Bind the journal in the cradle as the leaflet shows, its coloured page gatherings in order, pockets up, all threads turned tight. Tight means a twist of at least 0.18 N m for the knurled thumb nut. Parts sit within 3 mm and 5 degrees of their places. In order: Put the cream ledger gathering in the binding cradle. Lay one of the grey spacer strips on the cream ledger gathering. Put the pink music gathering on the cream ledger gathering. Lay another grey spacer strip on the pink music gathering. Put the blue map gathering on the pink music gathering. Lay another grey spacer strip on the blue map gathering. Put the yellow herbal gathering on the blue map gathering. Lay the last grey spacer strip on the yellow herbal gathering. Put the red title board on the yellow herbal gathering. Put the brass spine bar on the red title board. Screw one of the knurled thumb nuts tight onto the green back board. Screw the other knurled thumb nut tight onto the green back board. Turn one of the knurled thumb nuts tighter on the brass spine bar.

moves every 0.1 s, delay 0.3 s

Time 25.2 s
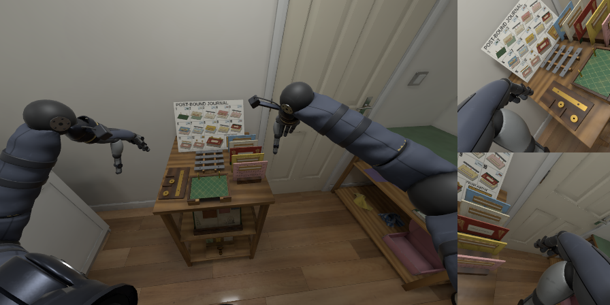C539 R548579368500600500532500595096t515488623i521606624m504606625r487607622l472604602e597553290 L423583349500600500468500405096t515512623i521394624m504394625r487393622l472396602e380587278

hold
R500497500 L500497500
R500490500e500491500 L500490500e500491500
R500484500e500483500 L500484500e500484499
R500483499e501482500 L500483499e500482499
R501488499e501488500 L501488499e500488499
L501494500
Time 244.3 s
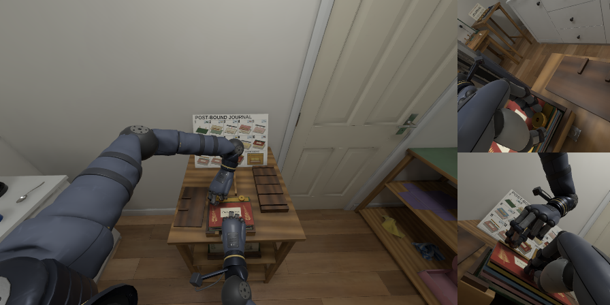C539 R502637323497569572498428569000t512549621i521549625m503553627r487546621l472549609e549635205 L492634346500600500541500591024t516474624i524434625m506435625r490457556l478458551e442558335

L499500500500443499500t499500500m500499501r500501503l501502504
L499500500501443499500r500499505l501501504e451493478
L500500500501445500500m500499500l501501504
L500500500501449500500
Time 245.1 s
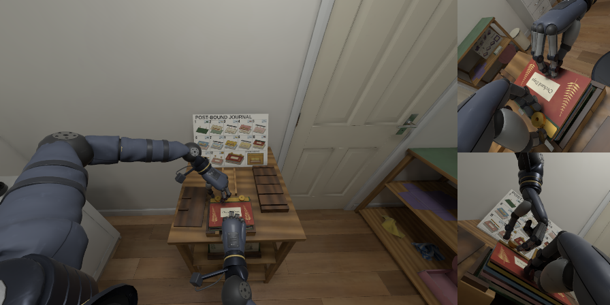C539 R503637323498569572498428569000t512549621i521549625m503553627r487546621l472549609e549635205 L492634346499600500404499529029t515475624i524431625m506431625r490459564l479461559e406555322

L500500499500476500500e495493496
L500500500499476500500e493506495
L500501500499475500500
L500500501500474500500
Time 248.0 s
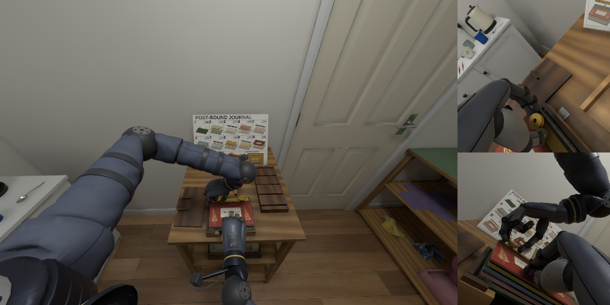C539 R502637323498569572498428569000t512549621i521549625m503553627r487546621l472549609e549635206 L492635346500600500597500476028t515475624i524432626m507432625r490460566l479461560e444558336

L501499500500517500500t500495499i499504499m500503499
L500499500500530500500t502479493i498511496m499509495r500500498l500500498
L501500500500544500500t504464485i497518492m499516491r500500497l501500497
L501500500500553500500t505460480i496521490m499518490
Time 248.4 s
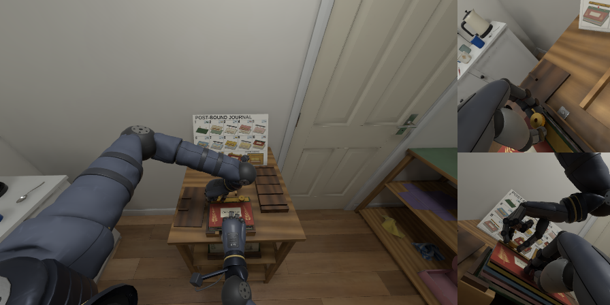C539 R502637323498569572498428569000t512549621i521549625m503553627r487546621l472549609e549635205 L492635346500600500595500469020t515472625i525438626m507437626r490460566l479461560e444558336

L500499500500555500500t504461481i496522491m499519491r500500497l501499497e465480493
Re500500500 L500499500500556500500i496522491r500500497
L500499500499556500500l500500498e448494482
L500499500499556500500m500518491r500500497l500500498
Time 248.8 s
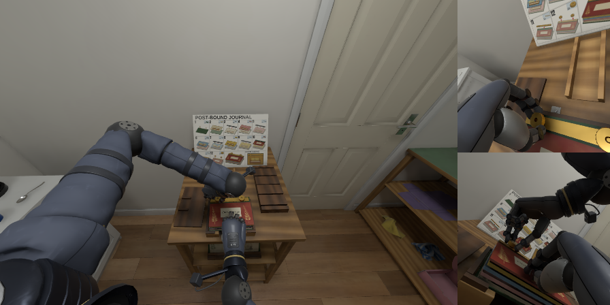C539 R502637323498569572498428569000t512549621i521549625m503553627r487546621l472549609e549635205 L492635346500600500559500419016t516470624i524439625m506439625r490460563l479461557e435553335

L499499500500556499500e454490476
L499499500500555499500r500499497l500499498
L500500500500552500500e484476487
L500500500499546499500
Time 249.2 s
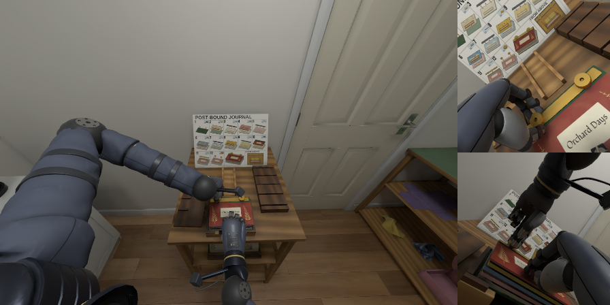C539 R503637323498569572498428569000t512549621i521549625m503553627r487546621l472549609e550635205 L492635346499600499478499402015t516469624i525439626m505439625r490460560l479460555e415549327

L500499500499532499500i495523490r499499499l500499498e511474501
L500499501500519500500e503490500
L500499501500515500500i493519491m501520490r499499499e503498501
L500499501500514500500i490514493m501520489r500499499e502498501
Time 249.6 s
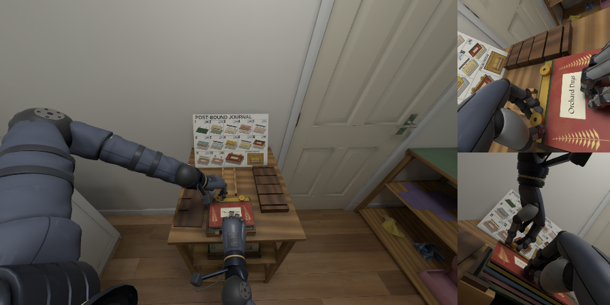C539 R503637323498569572498428569000t512549621i521549625m503553627r487546621l472549609e550635205 L492635345499600500415500447014t516468624i525439626m504438625r491459558l479460553e409538322

L501499501500514500500e498503500
L501500501500514500500t506463481i493519491r500499499
L500499502500514500500
L499499502500516500500t507461481i496518492e487528496
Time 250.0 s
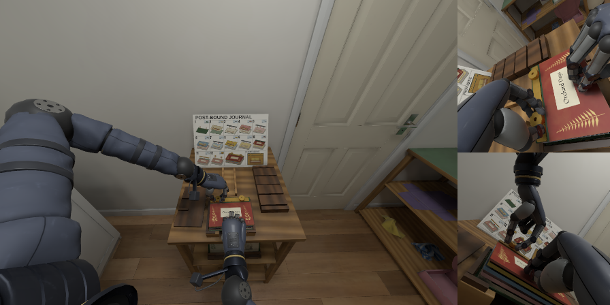C539 R503637323498569572498428569000t512549621i521549625m503553627r487546621l472549609e549635205 L492635346500600500405500470014t515468624i527442625m508436626r490458557l478459551e410536322

L500500502500524501500e490536498
L500499501500532501500e495540500
L499499502500536500500
L499499503500544500500
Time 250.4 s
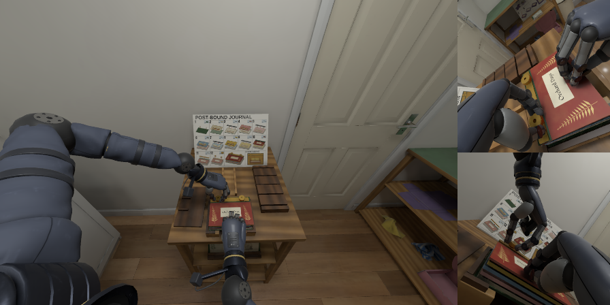C539 R503637323498569572498428569000t512549621i521550625m503553627r487546621l472549609e549635205 L492635346500600500400500492015t515469624i524442625m511436625r490457556l478459551e406544321

L500499505500552500500t499465481m495522489
L499499508501556499500t496481489i499516494m495518492e542508521
L499499508501557499500i499517493e548502521
L499499508501556500500e549500518
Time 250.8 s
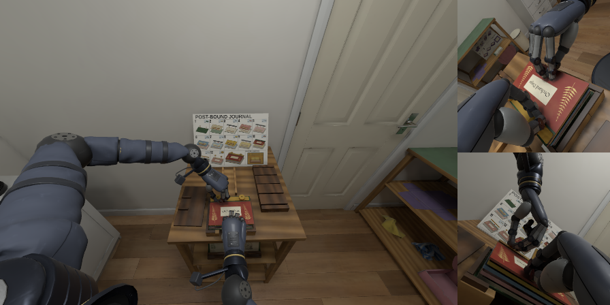C539 R503636323498569572498428569000t512549621i521550625m503553627r487546621l472549609e549636206 L492634345500600500411500546000t525450618i521447623m510441624r490457556l478459551e409557325

L498499507501556501500t494482489i498521491m503511495e546499514
L498499508501557501500t493481489m502510495e545491511
L499499509501557501500i493524490e541490508
L500499509502556501500t493482489i494526489m501508495e534490505
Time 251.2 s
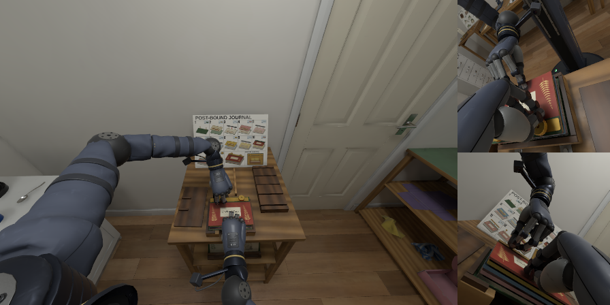C539 R502637323498569572498427569000t512549621i521550625m503553627r487547621l472549609e549636206 L492635345502600499476501597000t528447617i525443625m503451620r490457556l478459551e427561333

L499498509502554501500t493483489i494528488m499509495e526490503
L500498509502535501500i494530488
L501499509502513501500t494484490
L501501508501503501500t495483489i495531487
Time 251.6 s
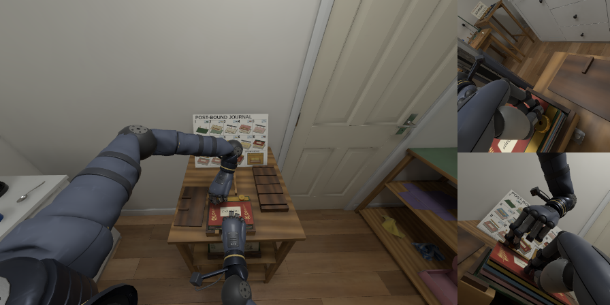C539 R502637323498569573498427569000t512549621i521550625m503553627r487547621l472549609e549636206 L492635344501600499558500582000t527443616i525439627m506456619r490457556l478459551e443557337

Lt495482489m499506497
Lt497483489i495529488
Lt495492495i497525490m500499500r500500502l500500501
Lt491513504i500505498m501485504r500501504l501501505
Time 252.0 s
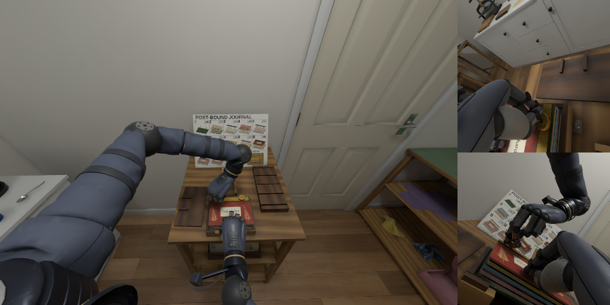C539 R503637323498569572498428569000t512549622i521550625m503553627r487546621l472549609e549636206 L492634345501600499580500559000t526443616i523439628m505459619r490457556l478459551e447555337

Lt489529508i497494499m501476506r500502508l501502505
Lt490532508i494489499m501477506r500501505l501502507
Lt491536509i498493498m501476506
Lt492534507i498497499m500481503r500500502
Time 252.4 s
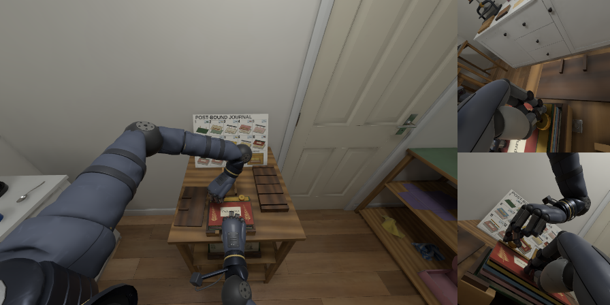C539 R503637323498569572498428569000t512549622i521550625m503553627r487546621l472549609e549636206 L492634345501600499581500559000t525443616i532440627m505458619r490458558l478459552e448555337

Lt494533506m500493501r500500502
Lt495535506i499501500m500501500r500500502l500500501
Lt495538506
Lt495540506r500501501
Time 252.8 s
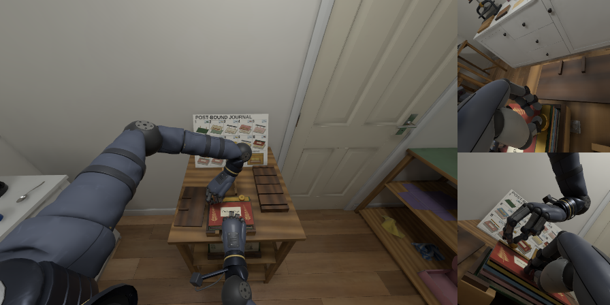C539 R503637323498569572498428569000t512549622i521549625m503553627r487546621l472549609e550636206 L492633346500600499580500560012t517457619i525430626m506430625r490459563l479461559e448555337

L504506504t495541505
Lt495542504
L507507505t495543503
Lt495544503
